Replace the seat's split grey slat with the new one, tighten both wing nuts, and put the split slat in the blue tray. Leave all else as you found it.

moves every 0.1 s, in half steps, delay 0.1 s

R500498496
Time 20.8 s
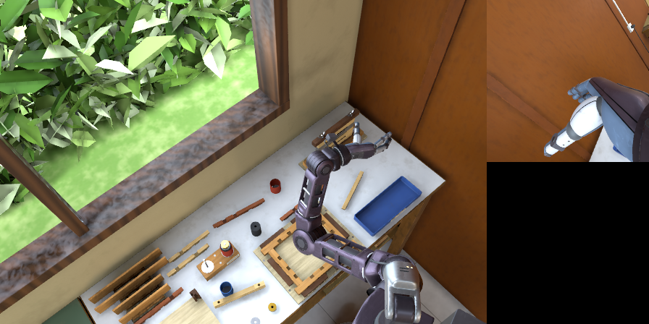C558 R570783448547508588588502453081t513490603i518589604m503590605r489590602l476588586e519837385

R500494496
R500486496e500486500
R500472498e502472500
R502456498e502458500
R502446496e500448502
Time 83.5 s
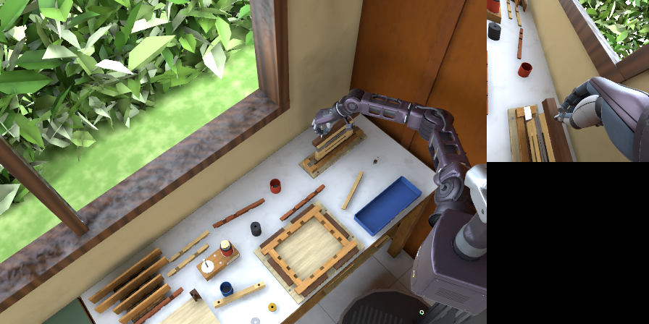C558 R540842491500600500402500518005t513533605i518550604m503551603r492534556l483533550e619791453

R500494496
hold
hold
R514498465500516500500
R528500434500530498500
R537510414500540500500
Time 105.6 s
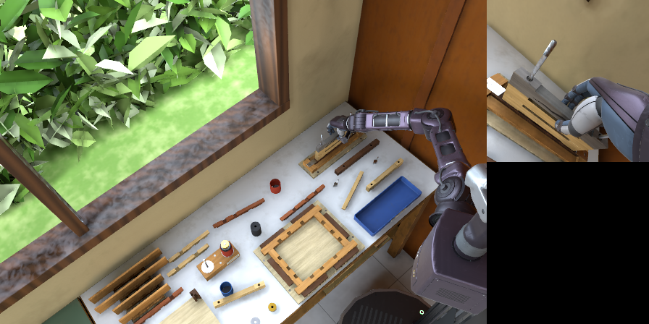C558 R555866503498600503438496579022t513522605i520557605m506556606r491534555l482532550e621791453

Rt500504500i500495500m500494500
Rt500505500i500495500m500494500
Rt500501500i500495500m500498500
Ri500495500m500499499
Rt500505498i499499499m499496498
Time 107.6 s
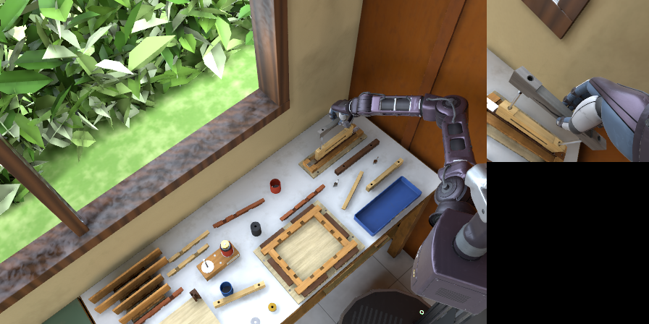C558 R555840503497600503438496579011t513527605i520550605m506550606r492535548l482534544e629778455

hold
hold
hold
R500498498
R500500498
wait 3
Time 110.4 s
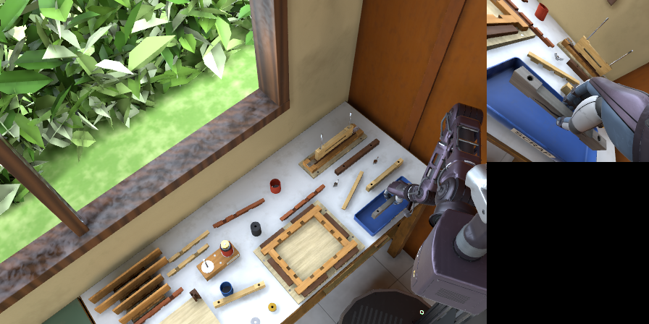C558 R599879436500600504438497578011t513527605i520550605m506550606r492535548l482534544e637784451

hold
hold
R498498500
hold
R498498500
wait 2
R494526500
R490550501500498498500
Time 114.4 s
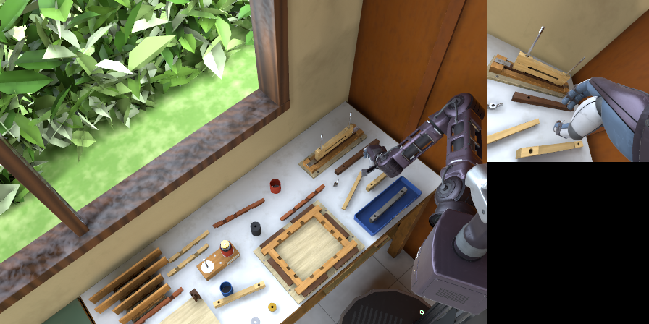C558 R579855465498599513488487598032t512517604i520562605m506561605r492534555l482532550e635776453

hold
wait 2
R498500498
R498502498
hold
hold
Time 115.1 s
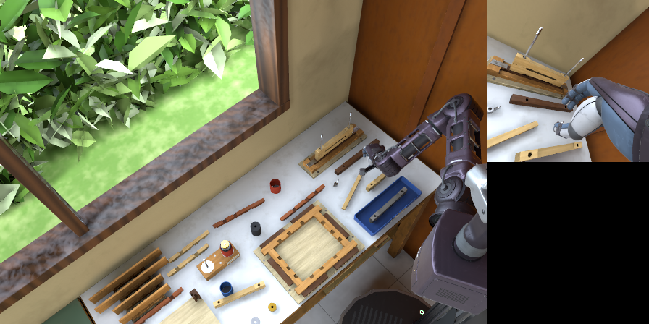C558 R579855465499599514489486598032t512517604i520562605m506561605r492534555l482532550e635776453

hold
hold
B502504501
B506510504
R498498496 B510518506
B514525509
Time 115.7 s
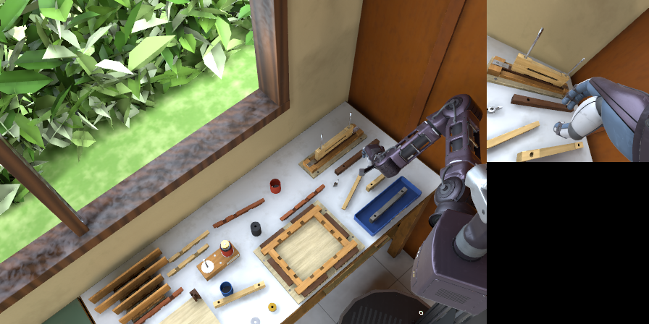C558 R578856464498599514489486598032t512517604i520562605m506561605r492534555l482532550e633776452

B518533511
B521539514
B524545516
B527551518
R498500498500500500500 B530556519
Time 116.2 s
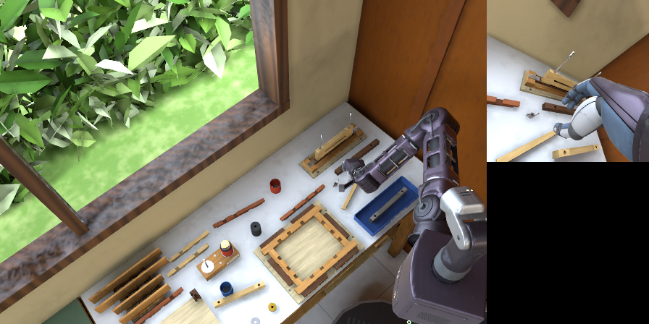C558 R553855447498599514484486598032t512517604i520562605m506561605r492534555l482532550e606776436

B532559521
B533562522
B534564523
B535565522
B535565523
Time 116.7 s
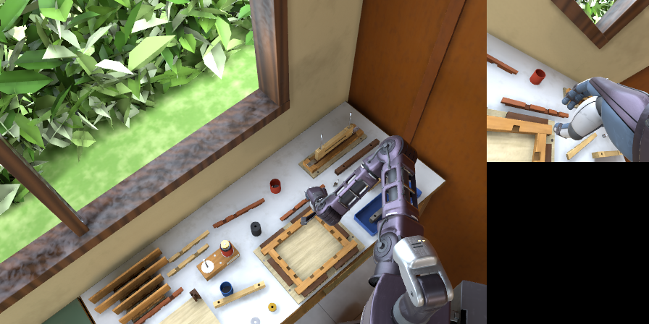C558 R521855422497599514477486596032t512517604i520562605m506561605r492534555l482532550e578776417

B535565523
B534564523
B532561521
B530557520
B528553518
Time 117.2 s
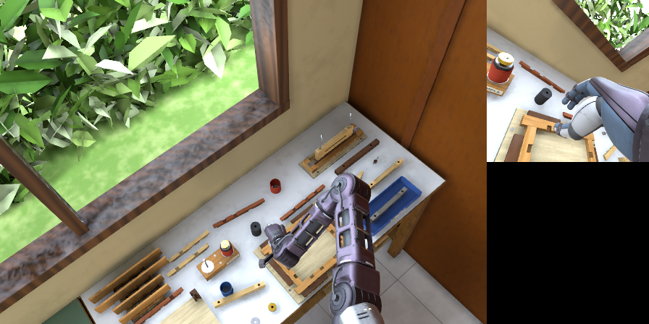C558 R483855386496599513469486594032t512517604i520562605m506561605r492534555l482532550e537776384

B527548517
B523542515
B520537513
B516530511
B513522508
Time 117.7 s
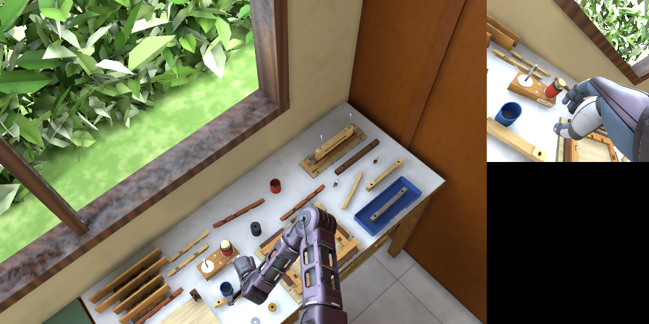C558 R460856363495599513464486592032t512517604i520562605m506561605r492534555l482532550e516776365

B508515505
B504508502
hold
hold
R502498498
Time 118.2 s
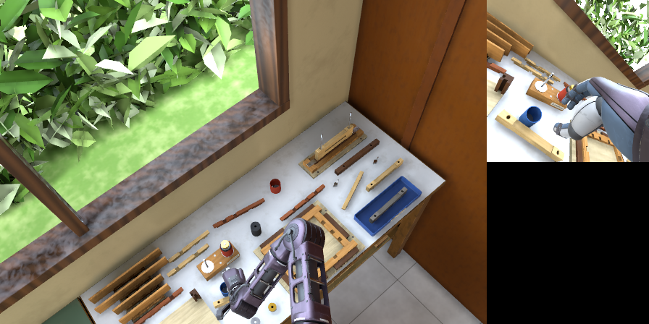C558 R455855357495599513463486592032t512517604i520562605m506561605r492534555l482532550e512776361

hold
hold
hold
hold
hold
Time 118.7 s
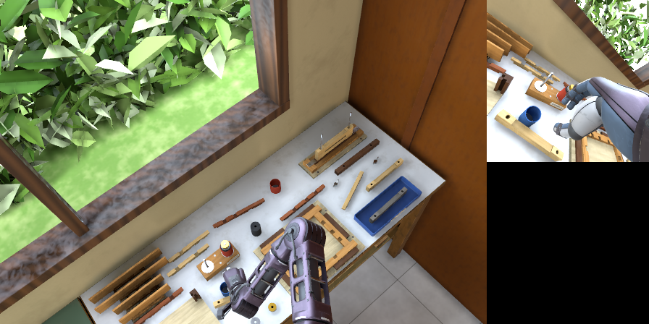C558 R456855357495599513463486592032t512517604i520562605m506561605r492534555l482532550e512776361

R512532503
R522566507500502500500
R527590508
R522588507500502500500
R514584505
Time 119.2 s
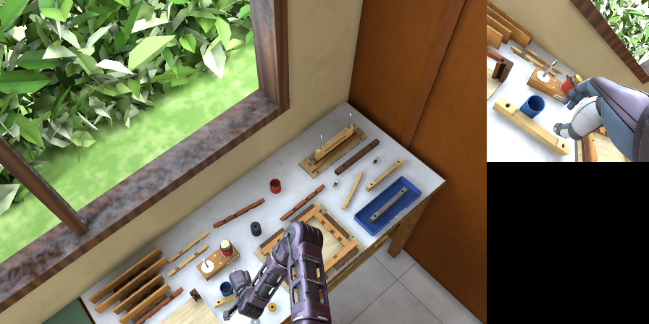C558 R459867358495599513463486592032t512517604i520562605m506561605r492534555l482532550e511780360

R508576499
R502548498
R500520498
hold
R500500498
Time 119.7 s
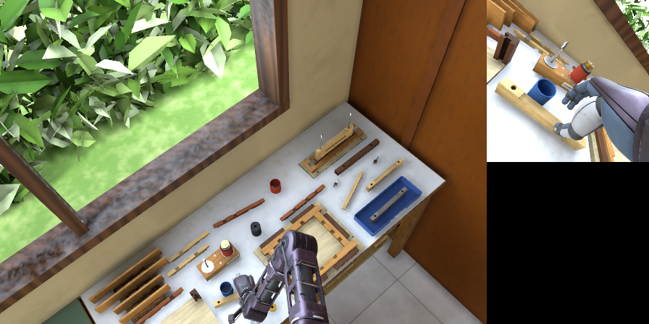C558 R461880359495599513464486592032t512517604i520562605m506561605r492534555l482532550e508790358

hold
R498512498
R498534496
R498550496
R498550496
R498534498
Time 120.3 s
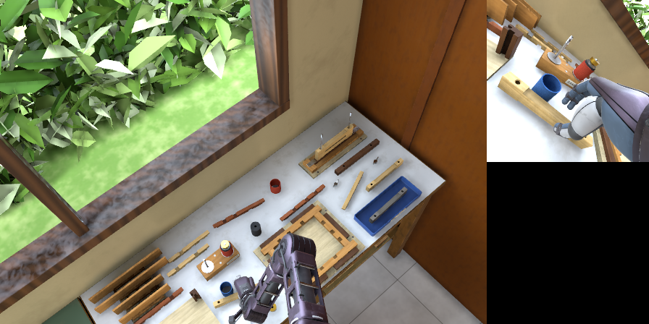C558 R461885359495599513464486592032t512517604i520562605m506561605r492534555l482532550e506794357

hold
R500504498
hold
hold
Rt501507501i498497501m498497501
Rt500506501i499495499m498494498
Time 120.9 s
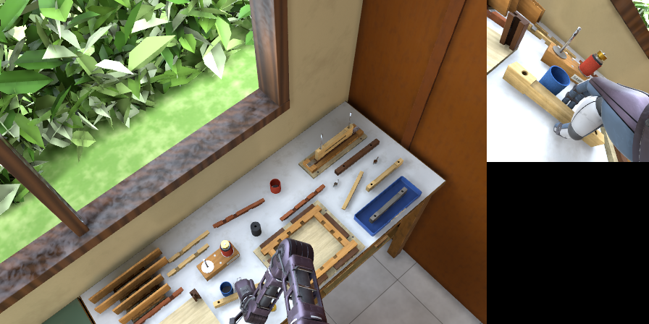C558 R460890359495599513464486592032t512517604i520562605m505561605r492534555l482532550e505797356

Rt500507500i499494499m498494498
Rt501509500i500494499m499494498
Rt501509499i500495499m500494498
Rt501509499i499495499m500495498
Rt501511498i499495499m500494498
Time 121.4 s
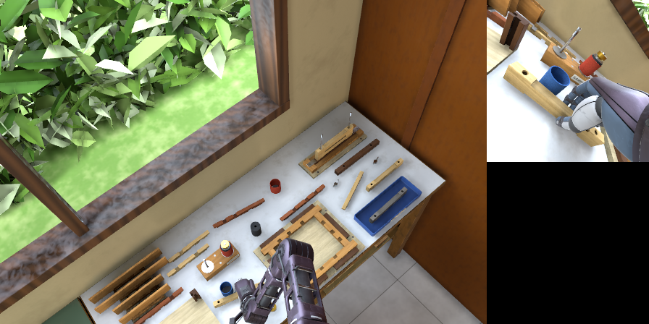C558 R460890359495599513464486592014t513527605i519554604m503553603r492534555l482532550e505797356

Rt501512497i499495499m500494497
Rt500512497
Rt499513496i500495498
hold
Rt498513497
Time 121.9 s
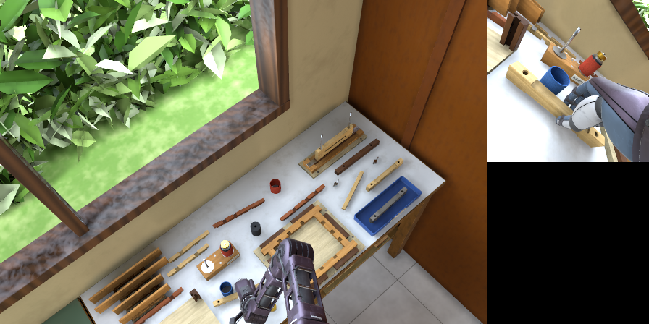C558 R460890359495599513464486592011t513528605i518553604m503552602r492534555l482532550e505797356

hold
R502486496
R501460492
R501434492
R503416492
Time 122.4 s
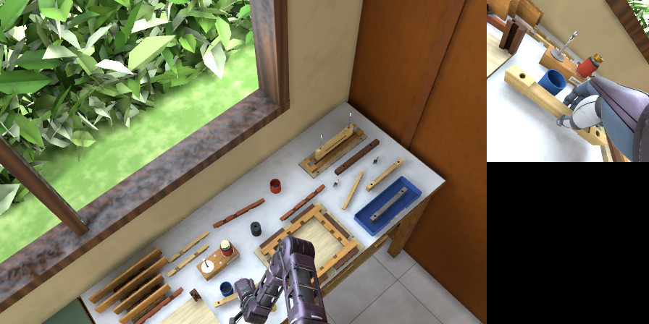C558 R460885358495599513464486592011t512528606i519552604m503552602r492534555l482532550e506795357

R502406494
R496398498
R483398511500494498500
R464406528498486498500
R443420546496476496500
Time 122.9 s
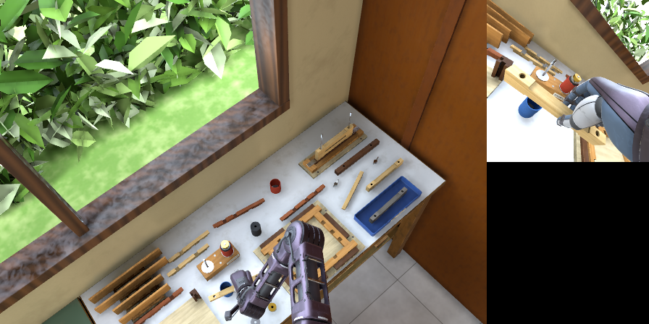C558 R458861360495599512460487591011t512528606i519552604m503552602r492534555l482532550e513777361

R428434559494470496500
R420444567494466494500
R416448569494464496500
R416448569494464496500
R416448569494464496500
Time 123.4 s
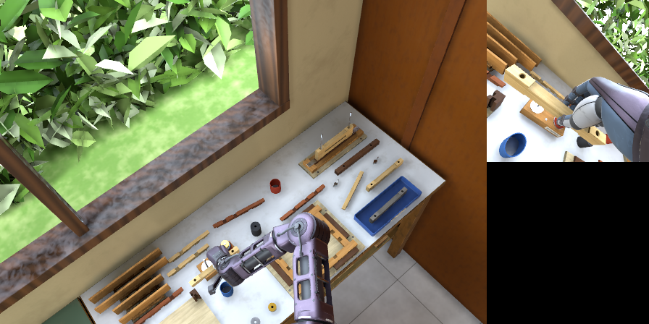C558 R440847375497600505437494578011t512528606i519552604m503552602r492534555l482532550e514770361

R416448567494464494500
R416448567494464494500
R431458552496472496500
R462478528498484498500
hold
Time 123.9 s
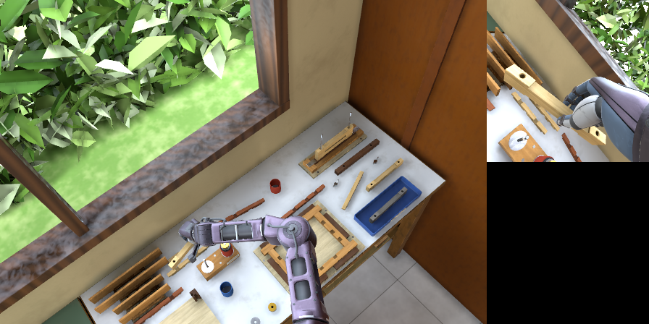C558 R424838388499600500421500561011t512528606i519552604m503552602r492534555l482532550e508775361

R502498498
hold
hold
hold
B499499500
B497494498
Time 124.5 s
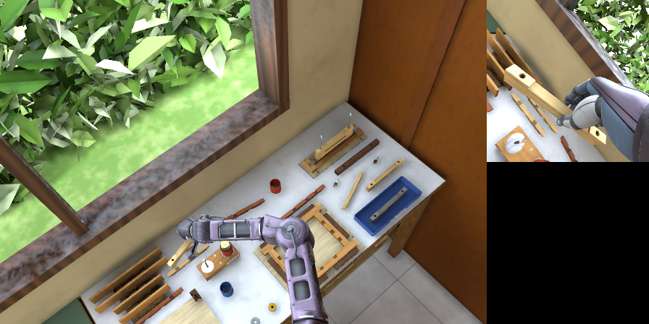C558 R423837389500600500420500560011t512528606i519552604m503552602r492534555l482532550e506776361

B494488496
B490481493
B486476492
B482470490
B480465488
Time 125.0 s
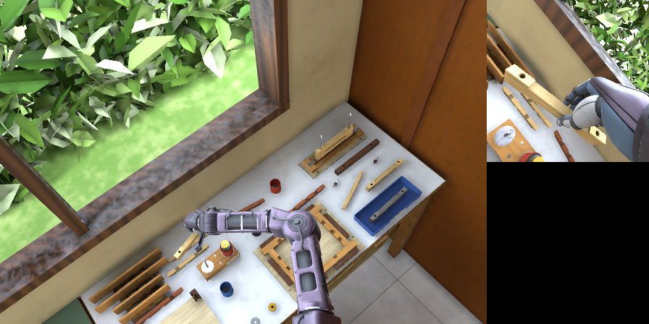C558 R432838399500600500422500562011t512528606i519552604m503552602r492534555l482532550e516776371

B477459486
B474455484
B472451483
B470448482
B468445481
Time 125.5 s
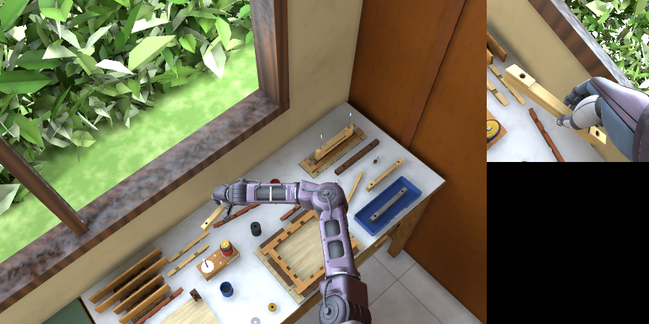C558 R456838424500600500425500566011t512528606i519552604m503552602r492534555l482532550e540776393

B467443480
B467442479
B466441479
B465441479
B466442480
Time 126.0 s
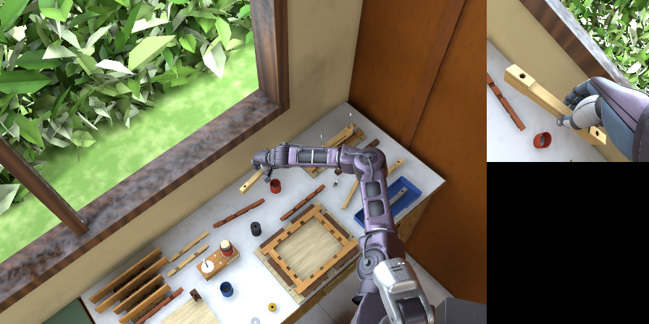C558 R491838456500600500430500572011t512528606i519552604m503552602r492534555l482532550e572776419

B467443480
B468444481
B470447482
B472451483
B474455484
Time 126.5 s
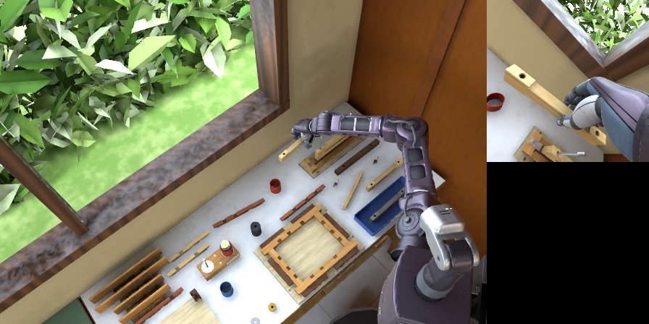C558 R523838482500600500435500576011t512528606i519552604m503552602r492534555l482532550e598776437

B477460485
B479464487
B483469489
B486474492
B490481494
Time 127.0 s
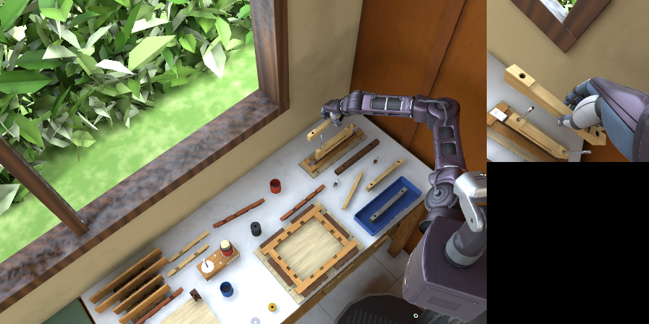C558 R551837502500600500439500579011t512528606i519552604m503552602r492534555l482532550e624776454

B493488496
B496494497
hold
hold
hold
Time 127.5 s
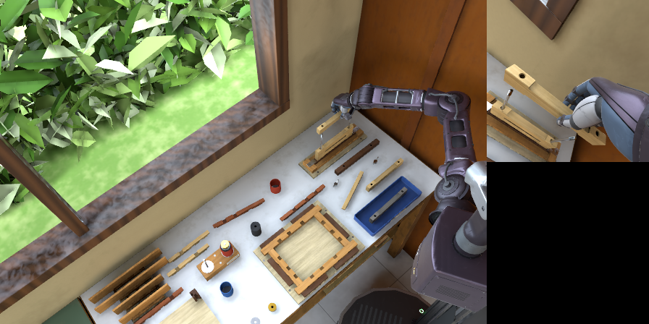C558 R557837506500600500440500580011t512528606i519552604m503552602r492534555l482532550e629776456

hold
hold
hold
hold
R499508492492500501500
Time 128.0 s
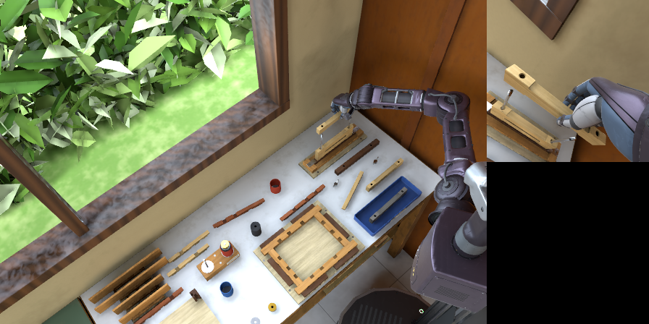C558 R556838506500600500440500580011t512528606i519552604m503552602r492534555l482532550e628776456

R499518490486500499500
R499518490486500499500
R500514494
R500510496
R500514498
